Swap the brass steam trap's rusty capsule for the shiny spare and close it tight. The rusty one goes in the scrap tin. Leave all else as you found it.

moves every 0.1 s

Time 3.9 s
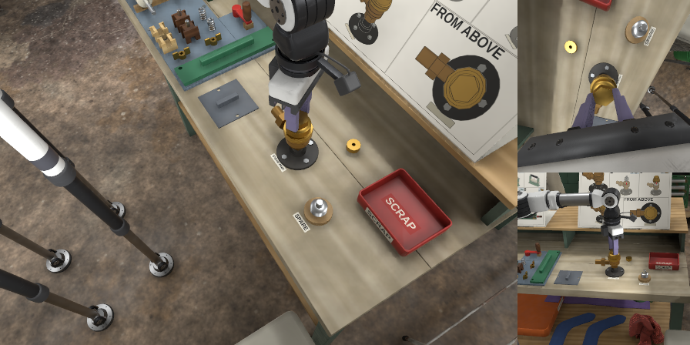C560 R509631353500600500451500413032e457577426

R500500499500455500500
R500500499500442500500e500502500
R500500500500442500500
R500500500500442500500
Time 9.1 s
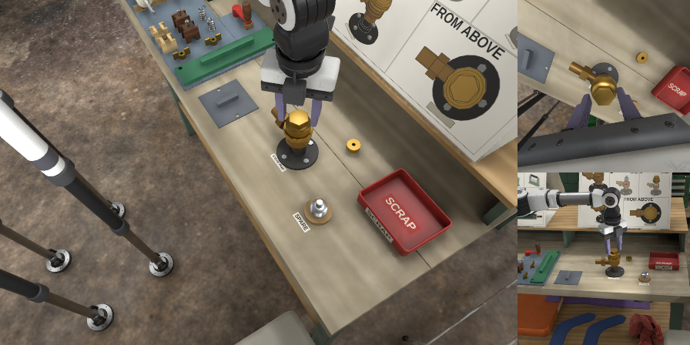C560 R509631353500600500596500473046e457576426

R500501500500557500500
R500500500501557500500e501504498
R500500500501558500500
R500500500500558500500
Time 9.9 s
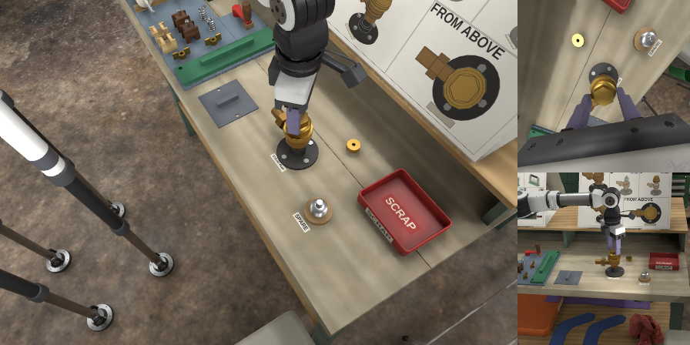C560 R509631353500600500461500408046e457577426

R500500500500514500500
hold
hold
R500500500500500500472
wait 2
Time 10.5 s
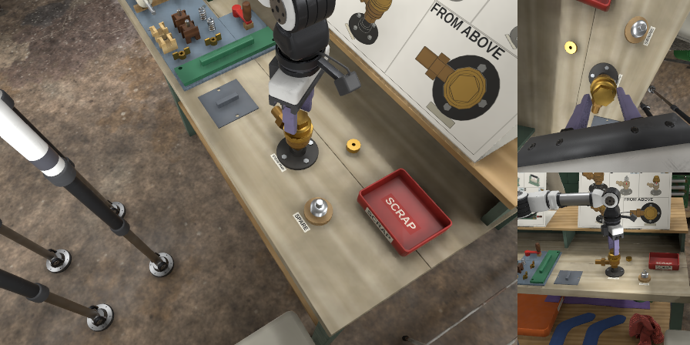C560 R509631353500600500450500413046e457577426

hold
hold
hold
hold
hold
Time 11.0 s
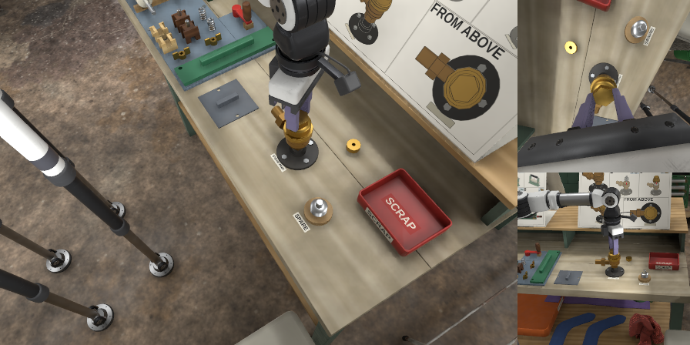C560 R509631353500600500450500413032e457577426

R500500500500477500500
R500500500500455500500
R500500500500444500500
R500500500500443500500e500501500
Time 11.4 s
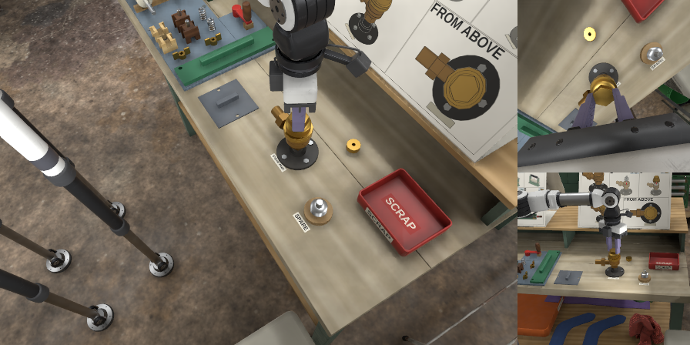C560 R509631353500600500507500400032e457576426

R500500500500442500500
R500500500500442500500
R500500500500443500500
R500500500500443500500
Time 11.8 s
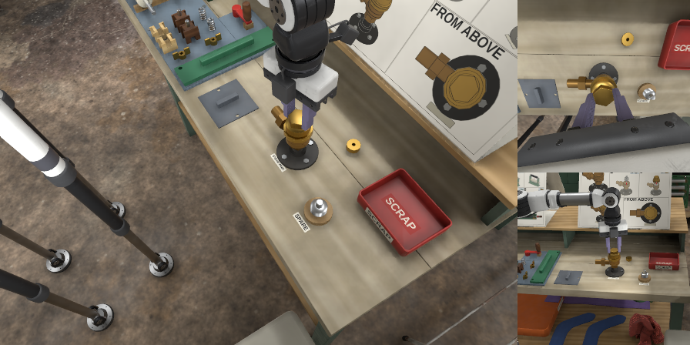C560 R509631353500600500570500429032e457576425

R500500500500443500500
R500500500500442500500
R500500501500442500500e499502502
R499500501500443500500
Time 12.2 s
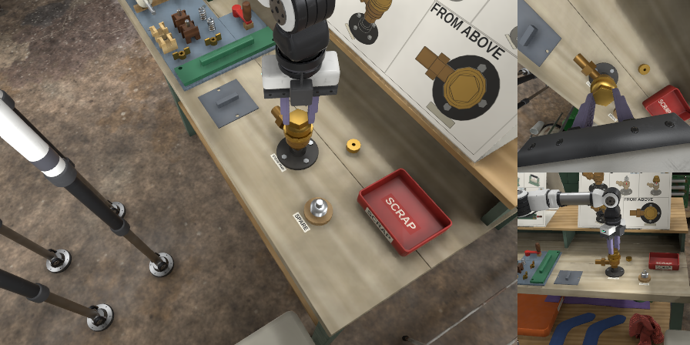C560 R509631353500600500599500511032e457576425

R499500501499443500500
R499500500499443500500
R499500500500442500500
R499500500500442500500
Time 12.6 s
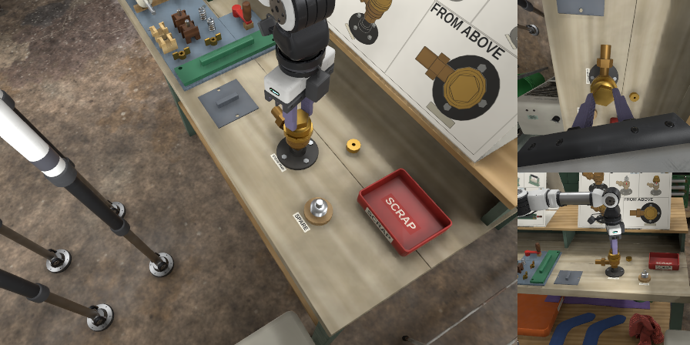C560 R509631353500600500561500580032e457575425

R499500500500443500500
R499500500500443501500
R499500500500443500500
R499500500499443500500e501501500
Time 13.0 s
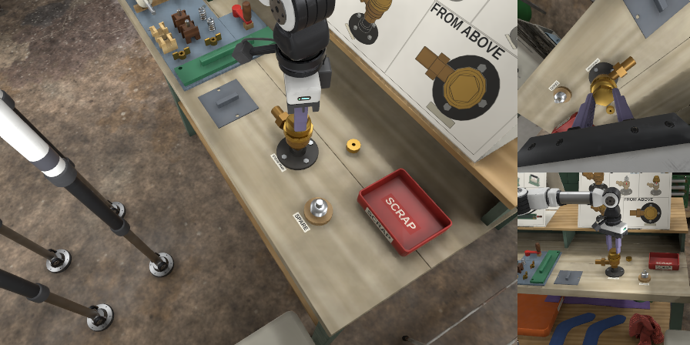C560 R509631353500600500485500599032e456574425

R498500500499443500500
R499500500499442500500
R499500500499442500500
R499500499499443500500
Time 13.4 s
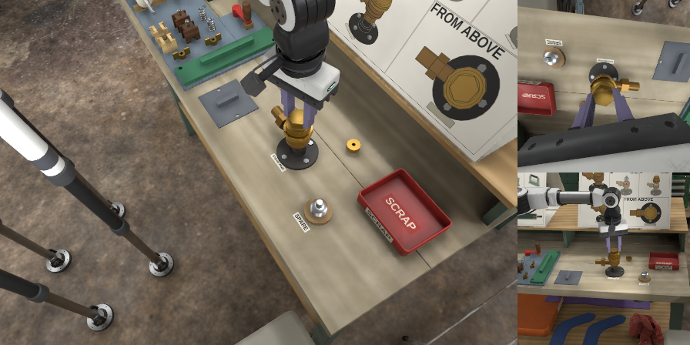C560 R509631353500600501418500557032e457573425

R499500499499443500500
R499500499499446500500
R499500499499465500500
R499500499499486500514
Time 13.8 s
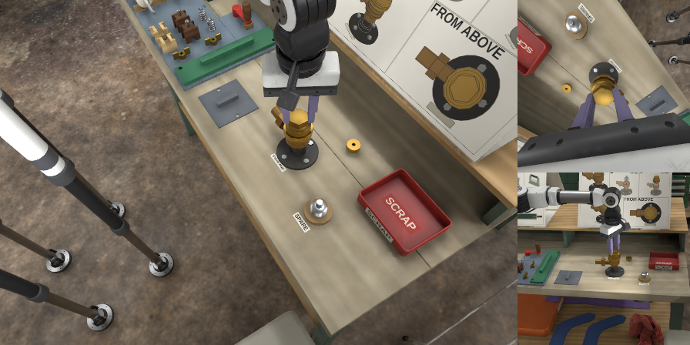C560 R509631353500600501400500500032e456572425

hold
hold
R500500500
R500500500499504500500
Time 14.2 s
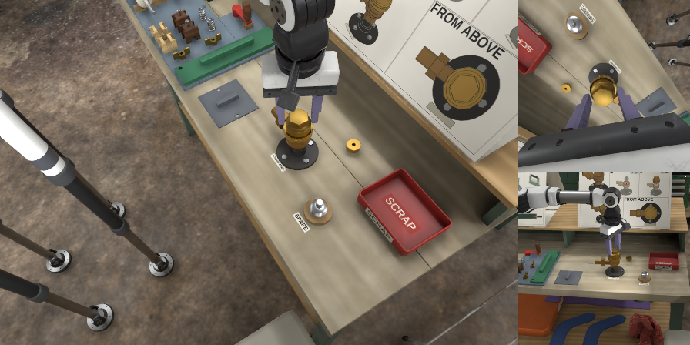C560 R509631353500600500400500500046e456572425

R500500500500522500500
R500500500500543500500
R500500500500555500500
R500500500500557500500
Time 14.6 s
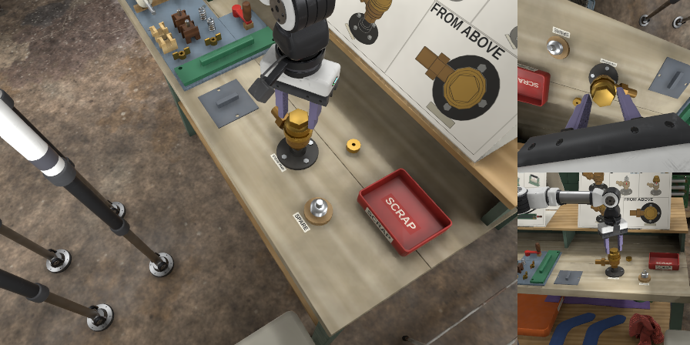C560 R509631353500600500417500556046e456573425

R500500500500557499500
R500500500500557499500
R500500500500557500500
R500500500500557500500
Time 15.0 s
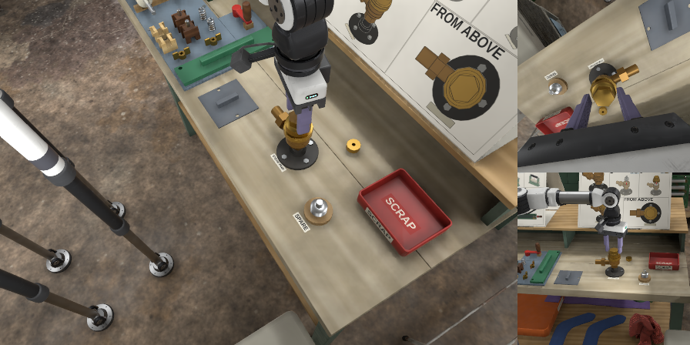C560 R509631353500600500473500596046e456573426

R500500500500558500500e500507501
R500500500500558500500
R501500500500557500500
R501500500500557500500
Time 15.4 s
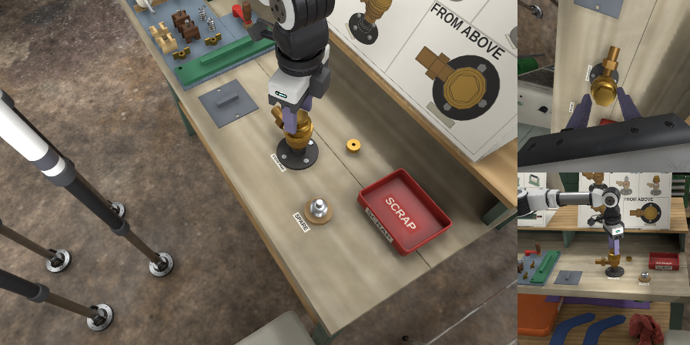C560 R509631353500600500551500586046e457575426

R500500500500557500500
R500500500500557500500
R500500500500557499500
R500501500500558499500
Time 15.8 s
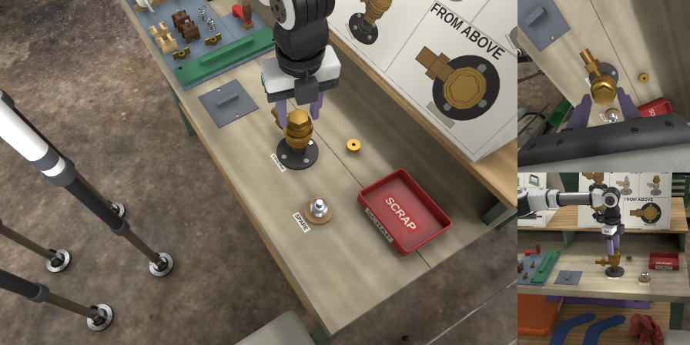C560 R509631353500600500597500523046e457576426

R499500500501558500500
R500500500501557500500
R500500500500557500500
R500500500500557500500
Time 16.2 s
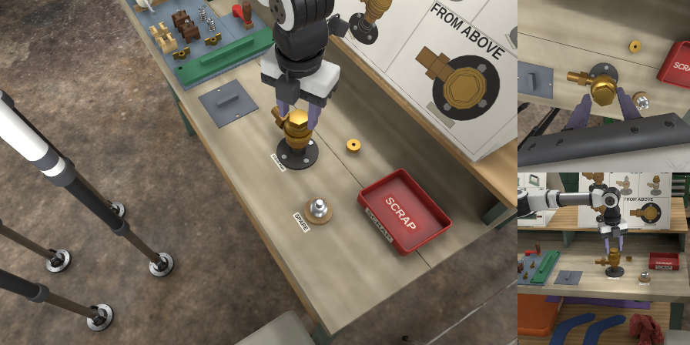C560 R509631353500600500578500438046e457576426

R500500500500557500500
R500500500500557500500
R500500500500558500500
R500500500501558500500
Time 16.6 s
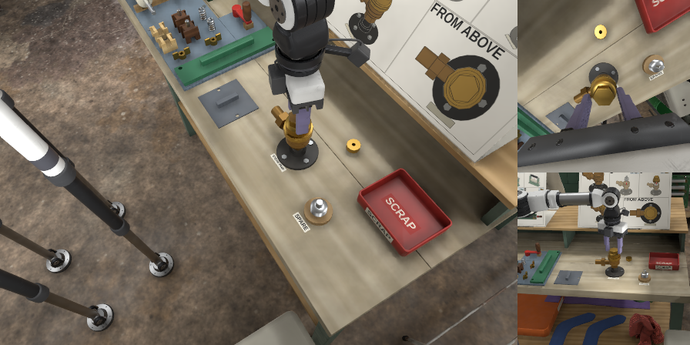C560 R509631353500600500509500400046e457576426

R500500500501557500500
R500500500500553500500
R500500500500535500500e499504502
hold
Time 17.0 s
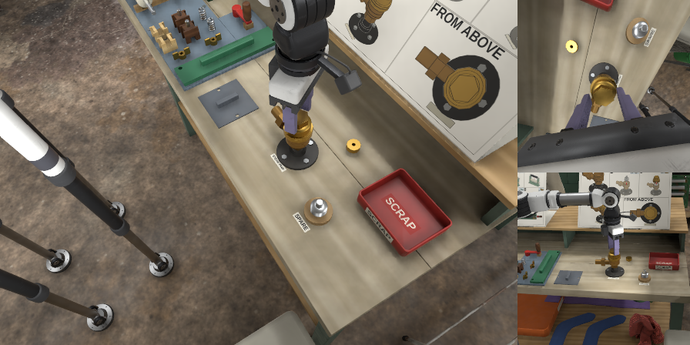C560 R509631353500600500450500413046e457577426

R500500499500503500500
R500500500500500500500
R500500500500500500472
hold
hold
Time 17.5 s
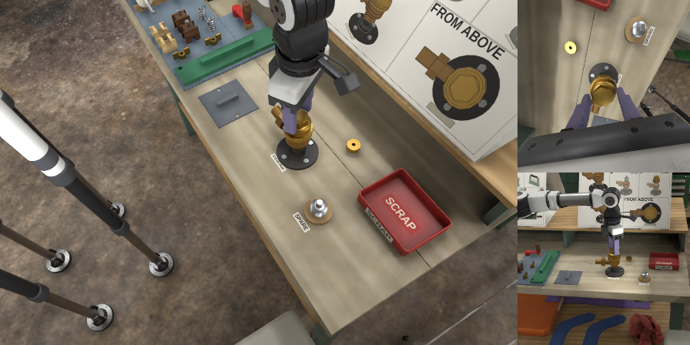C560 R509631353500600500450500414046e457577426

hold
hold
hold
hold
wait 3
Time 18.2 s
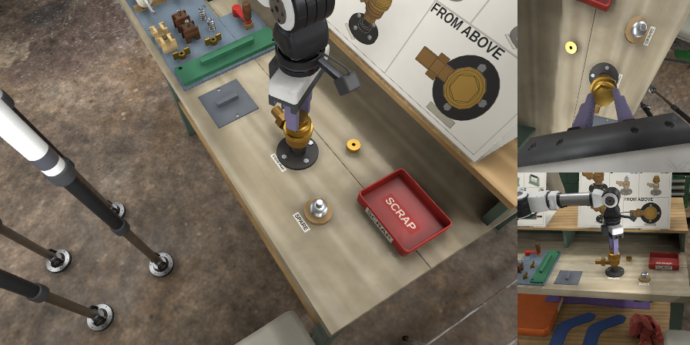C560 R509631353500600500450500414032e457577426

R500500500500477500500
R500500500500455500500
R500500500500443500500
R500500500500443500500
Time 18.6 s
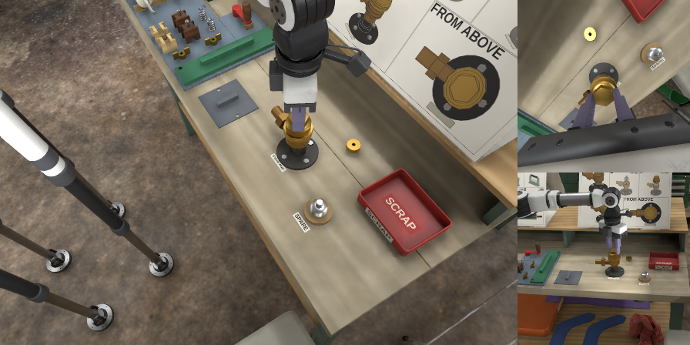C560 R509631353500600500497500400032e457577425

R500500500500443500500
R500500500500443500500
R500500500499442500500
R500500500499442500500e500501501
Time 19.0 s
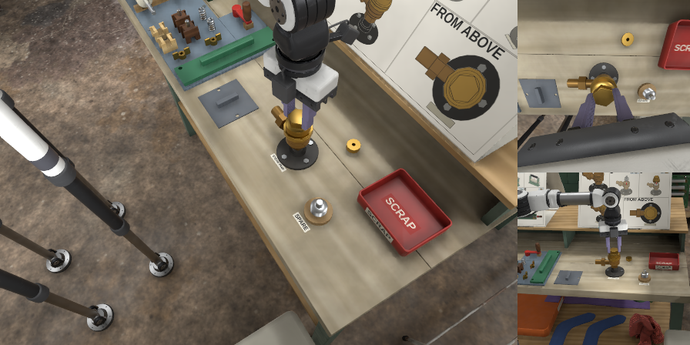C560 R509631353500600500570500429032e457576425

R500500500500443500500
R500500500500443500500
R500500500500443500500
R499500501500442500500
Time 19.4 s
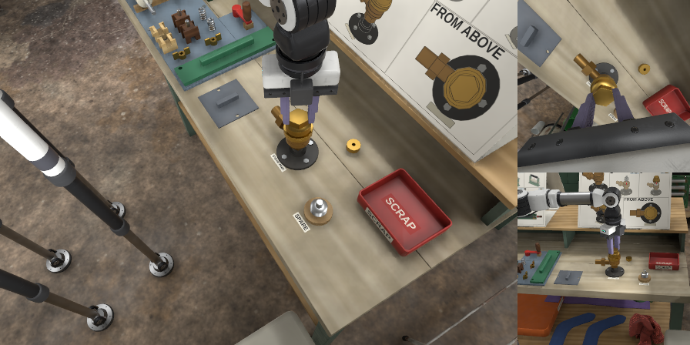C560 R509631353500600500599500511032e457575425

R499500501500442500500e500502501
R499500501500443500500
R499500500500443500500
R499500500500443500500
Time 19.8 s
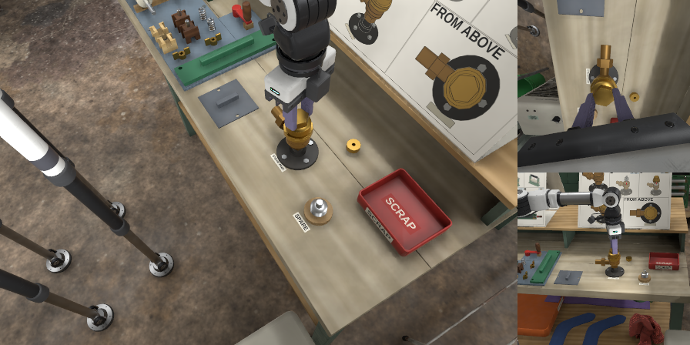C560 R509631353500600500561500579032e457575425

R499500500500442500500
R499500500500442500500
R499500500500443500500
R499500500500443500500
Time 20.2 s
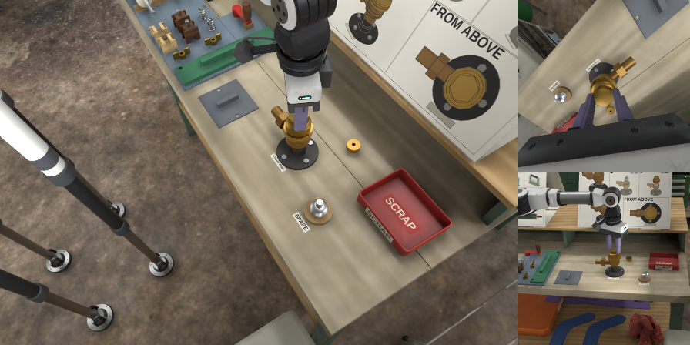C560 R509631353500600500485500599032e457574425

R499500500500443500500
R499500500500443500500
R499500500500443500500
R499500500500442500500e499500502
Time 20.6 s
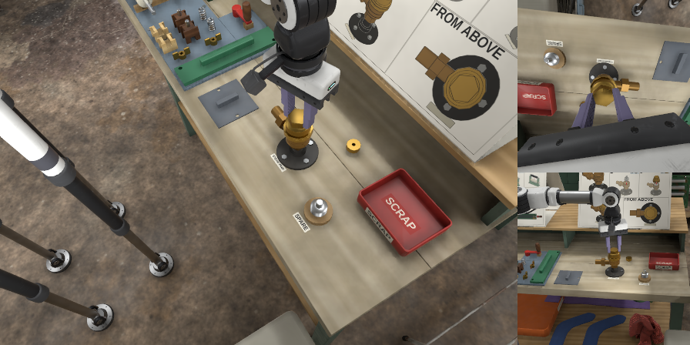C560 R509631353500600500418500558032e456573425

R499500499500442500500
R499500499500446500500
R499500499500465500500
R499500499500486500514
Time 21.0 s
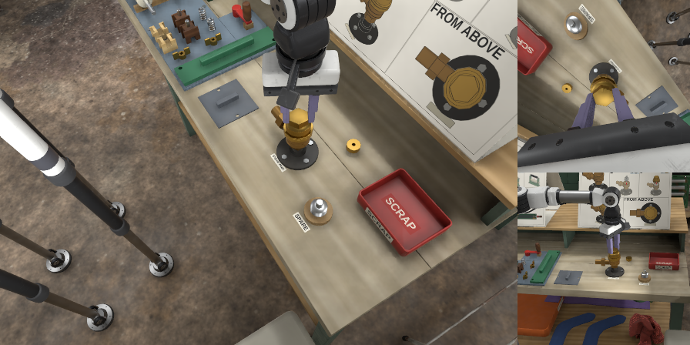C560 R509631353500600500400500500032e456572425

hold
hold
hold
hold
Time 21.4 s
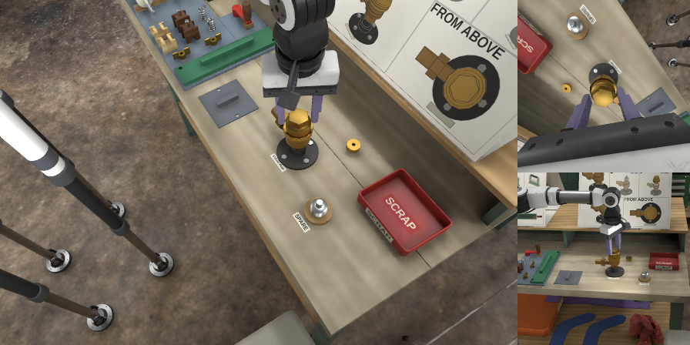C560 R509631353500600500400500500046e456572425

hold
R500499501500504500500
R500499500500522500500
R500500500500543500500
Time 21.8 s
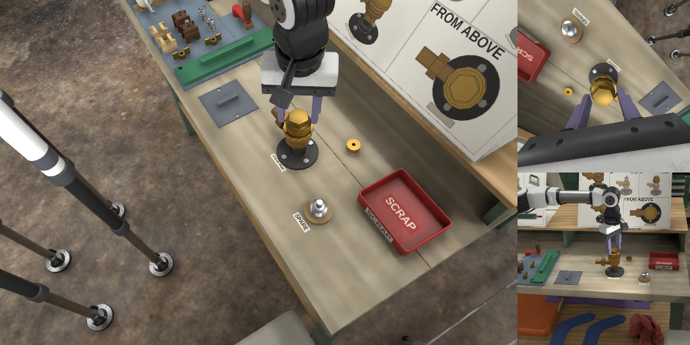C560 R509630353500600500402500519046e456572425

R500501500500555500500
R500500500500557500500
R500500500500557500500
R500500500500557499500
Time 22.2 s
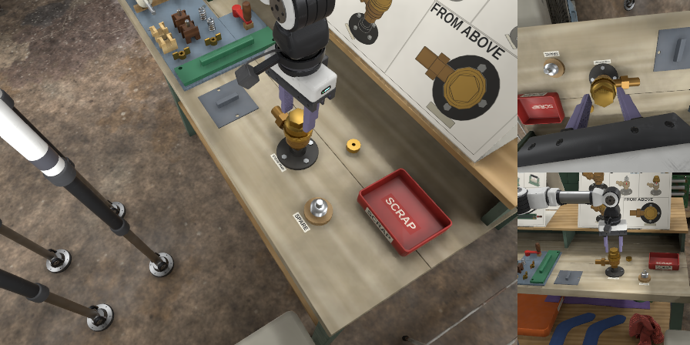C560 R509630353500600500445500584046e456573425

R501500500500557499500
R501500500500558500500
R500500500500558500500
R500500500500557500500
